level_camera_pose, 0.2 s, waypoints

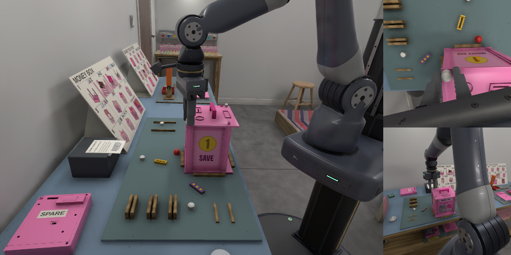R 2 254 582, 1 100 0, -29 0 96, 23. Base. Camera 443, 2 44 90, 100 -4 0
R500563395501600500471500596023 B500500500

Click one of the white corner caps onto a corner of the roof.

R500563395501600500471500596031
